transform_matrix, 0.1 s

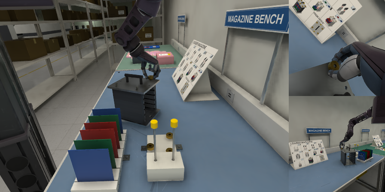R 430 -84 183, -1 0 -100, 94 -34 -1, 20, tips 14 24 104, 20 56 106, 5 56 106, -8 36 47, -18 35 43. Base. Camera 77 -677 415, 43 80 -43, 87 -49 -6
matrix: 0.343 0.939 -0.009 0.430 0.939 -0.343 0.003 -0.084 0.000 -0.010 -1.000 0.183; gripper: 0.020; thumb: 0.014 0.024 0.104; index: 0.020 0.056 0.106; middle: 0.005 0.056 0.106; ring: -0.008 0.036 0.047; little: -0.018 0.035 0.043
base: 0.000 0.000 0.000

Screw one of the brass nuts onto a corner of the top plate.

matrix: 0.732 0.681 0.000 0.431 0.681 -0.732 -0.001 -0.084 -0.001 0.001 -1.000 0.183; gripper: 0.005; thumb: 0.015 0.036 0.101; index: 0.018 0.047 0.103; middle: 0.005 0.048 0.103; ring: -0.009 0.036 0.047
